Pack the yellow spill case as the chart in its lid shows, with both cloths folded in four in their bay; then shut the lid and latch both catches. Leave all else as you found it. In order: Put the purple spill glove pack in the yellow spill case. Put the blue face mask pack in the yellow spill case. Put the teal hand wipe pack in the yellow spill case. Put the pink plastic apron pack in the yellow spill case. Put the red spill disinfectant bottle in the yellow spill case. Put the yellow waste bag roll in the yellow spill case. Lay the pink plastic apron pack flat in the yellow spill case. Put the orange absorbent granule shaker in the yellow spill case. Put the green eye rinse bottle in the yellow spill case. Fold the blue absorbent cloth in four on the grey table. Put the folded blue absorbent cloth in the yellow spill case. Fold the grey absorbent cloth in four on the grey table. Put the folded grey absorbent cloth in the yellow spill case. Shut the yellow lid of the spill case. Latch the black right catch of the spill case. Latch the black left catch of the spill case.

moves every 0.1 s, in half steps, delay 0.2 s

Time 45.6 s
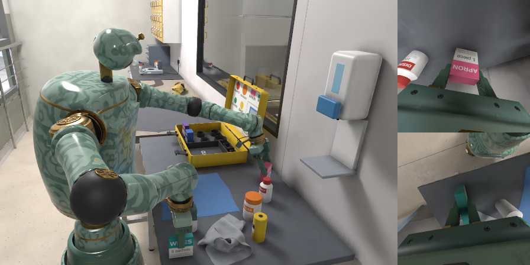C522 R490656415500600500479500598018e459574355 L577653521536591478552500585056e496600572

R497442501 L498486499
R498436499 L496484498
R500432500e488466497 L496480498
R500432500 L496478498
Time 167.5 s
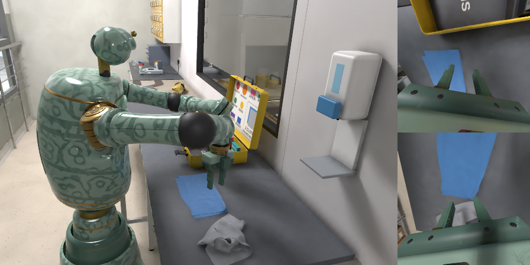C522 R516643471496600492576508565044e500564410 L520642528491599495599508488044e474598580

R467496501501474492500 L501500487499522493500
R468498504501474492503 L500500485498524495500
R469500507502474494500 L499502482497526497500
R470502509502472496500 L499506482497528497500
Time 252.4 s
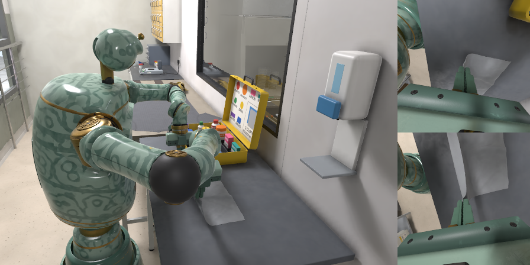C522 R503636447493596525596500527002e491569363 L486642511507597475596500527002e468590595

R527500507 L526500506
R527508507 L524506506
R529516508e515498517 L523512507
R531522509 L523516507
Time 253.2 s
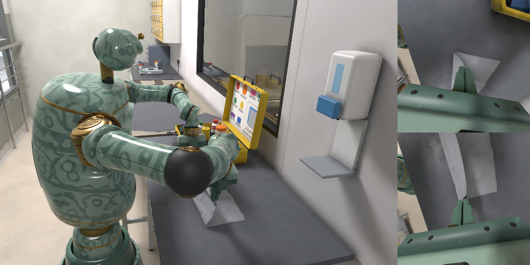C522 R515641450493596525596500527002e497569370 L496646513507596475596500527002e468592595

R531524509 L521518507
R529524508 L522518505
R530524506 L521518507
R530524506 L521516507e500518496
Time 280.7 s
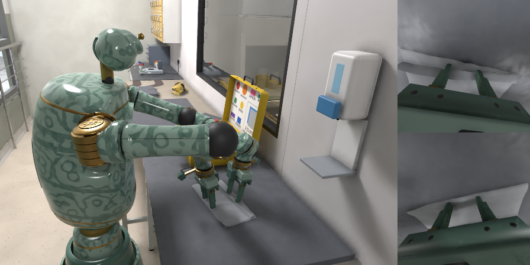C522 R513665478514599506459500591056e514572414 L537664488486599493542500409057e490603539

R500502500 L496504498
hold
hold
hold
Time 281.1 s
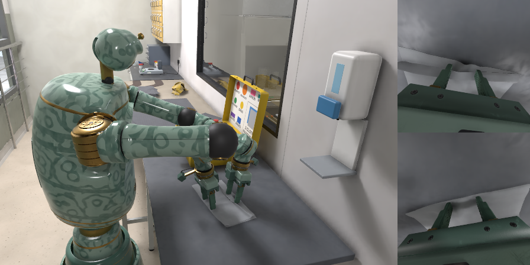C522 R513666478514599506459500591056e514573414 L537665488487599494542500409054e490603539

L499502502499500502503
hold
L497498501501502503497
L497494501
L500490500
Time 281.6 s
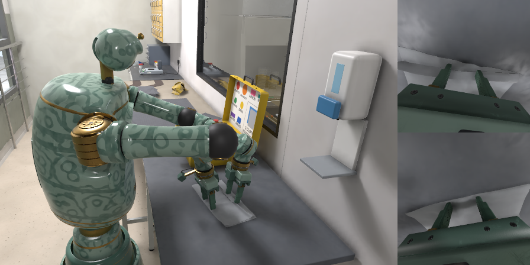C522 R513666478514599506459500591056e514573414 L537665488486599493542500409056e490603539

L500488500
L494496498
L491504496
L491506496
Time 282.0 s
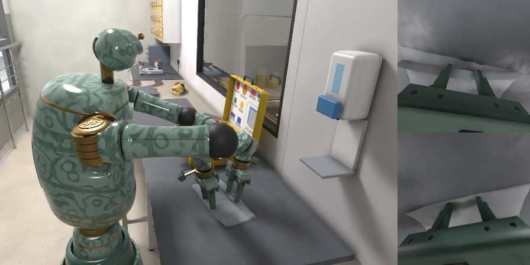C522 R513666478514599506459500591056e514573414 L536664488485599494541500409054e491602539

L493506497500500500503
L493506497
L494506498
L496506498499500502497
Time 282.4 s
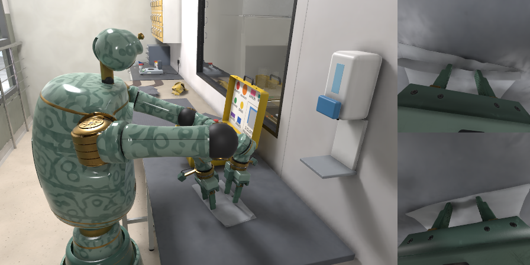C522 R513666478514599506459500591056e514573414 L535664487485599494541501409056e490603540

L497506501
L497508501
hold
L497508501502500501500
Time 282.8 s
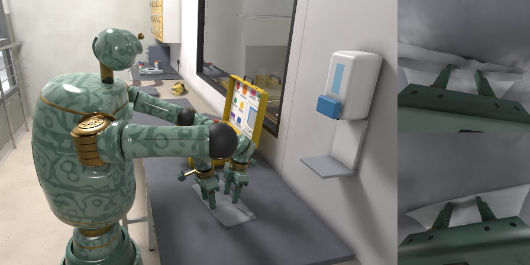C522 R513666478514599506459500591056e514573414 L534665487485599493541500409054e490604540

hold
L497508501502500501503
hold
hold
L497508501501500503497
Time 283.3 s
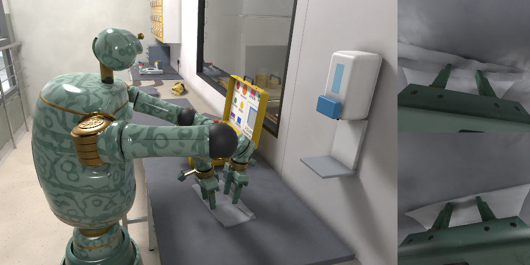C522 R513666478514599506459500591056e514573414 L534665487486599493541499409056e490604540

hold
hold
hold
R498502499500498500494 L497508501502500501497
hold
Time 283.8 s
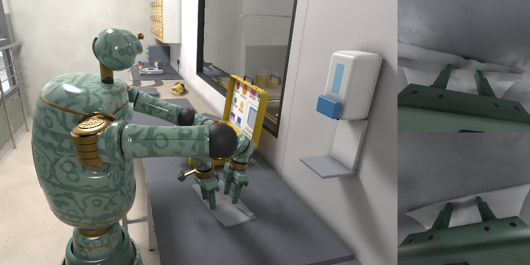C522 R513666478514599506459500591056e514573414 L534665487485599493541499409054e490604540

R500502500500500500500
hold
hold
R500502500500500500496 L497508501502500501495
hold
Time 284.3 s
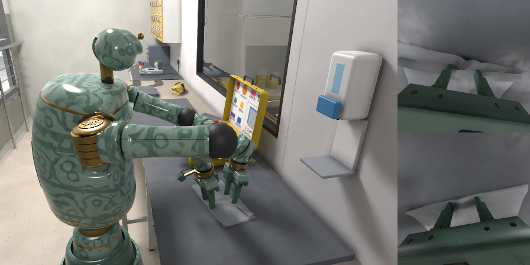C522 R513666478514599507458500591050e514573414 L534665487486599493541499409051e490604540

R500502500500500500495 L497508503501500503495
hold
R500502500500500500495 L499508502502500501495
hold
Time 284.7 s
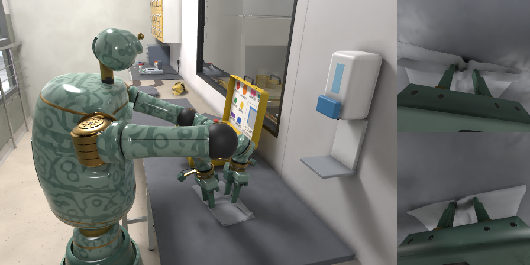C522 R513666478514599507458500591042e514573414 L534665487486599493541499409041e490604540

R500502500500500500495 L497508503502500501495
hold
R500502500500500500495 L499508502501500503495
hold
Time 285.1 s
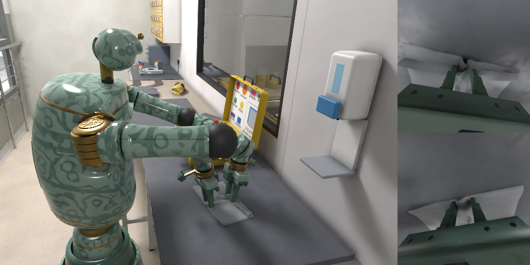C522 R513666478514599507458500591032e514573413 L534665487486599493541499409032e490604540

R500502500500500500495 L499508502502500501495
hold
R500502500500500500496 L498508504502500501495
hold
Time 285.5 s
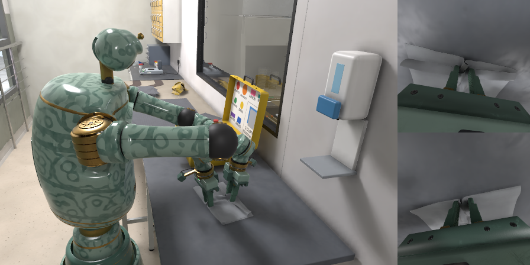C522 R513666478514599507458500591022e514573413 L534665486486599493541499409023e490604540

R500502500500500500494 L497508503502500501495
hold
R500502500500500500497 L498508504501500503496
hold
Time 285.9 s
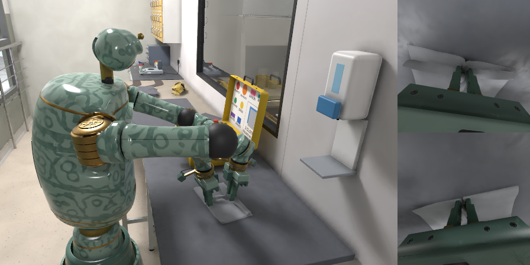C522 R513666478514599507459500591013e514573413 L534665486486599493541499409014e490604540

R500502500500500500497 L499508502502500501500
hold
R500502500500500500505
hold
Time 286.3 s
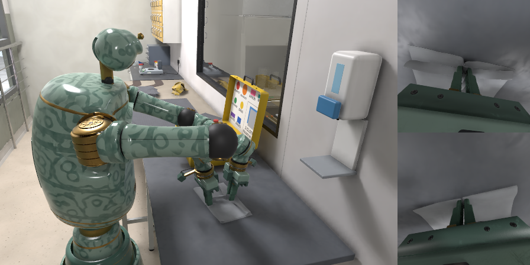C522 R513666478515599507459500591005e514573413 L534665486485599493541500409010e490604540

hold
R500502500500500500497
hold
R500502500500500500505
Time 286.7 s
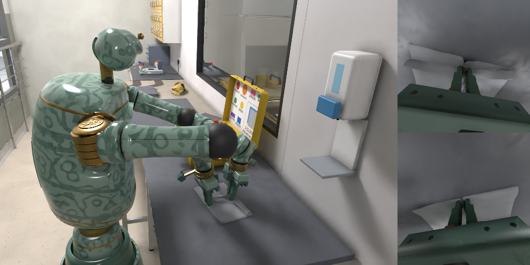C522 R513666478515599507459500591010e514573413 L534665486485599493541500409010e490604540

hold
hold
hold
hold
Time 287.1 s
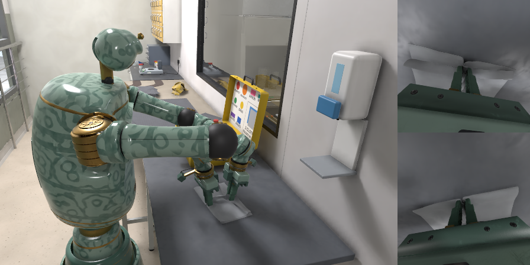C522 R513666478515599507459500591010e514573413 L534665486485599493541500409010e490604540

hold
hold
hold
hold
hold
hold
hold
hold
hold
hold
hold
hold
hold
hold
hold
hold
hold
hold
hold
hold
hold
hold
hold
hold
hold
hold
hold
hold
hold
hold
hold
hold
hold
hold
hold
hold
R500502500500500500497 L498508504502500501497
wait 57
R500498500 L499504502
R500494500 L499502502
R500486500499500502495 L499494502
